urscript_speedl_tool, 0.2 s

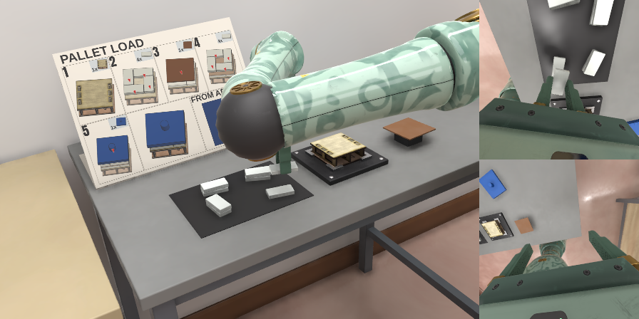R 506 193 1121, 0 100 0, 88 0 47, 110. L 41 472 832, 0 100 0, -15 0 99, 25. Camera 539, -4 48 88, 100 9 0

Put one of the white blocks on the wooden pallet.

speedl(in_tool([0.000, 0.000, 0.000, 0.00, 0.00, 0.00]), a=5) # right
rq_move(0) # right
speedl(in_tool([-0.149, 0.077, -0.046, -0.01, 0.01, 1.13]), a=5) # left
rq_move(216) # left
